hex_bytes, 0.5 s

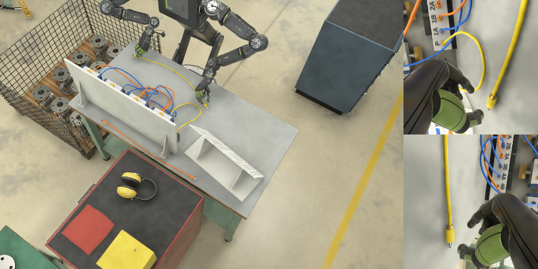R -364 1706 1523, -73 67 -12, 16 -1 -99, 17, tips 15 24 124, 15 69 125, 6 44 74, -10 40 66, -21 39 59. L 71 1707 1157, 27 67 -69, 93 0 36, 17, tips 15 -24 124, 16 -69 125, 6 -44 74, -10 -40 66, -21 -39 59. Base. Camera 2550, 3 88 48, 100 -3 0

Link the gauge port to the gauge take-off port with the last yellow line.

8C77D28CD800800800D198008008008008008008008008008008008008008008008BC8408DF7067F8711D21800800800800800800800800800800800800800800800800800800
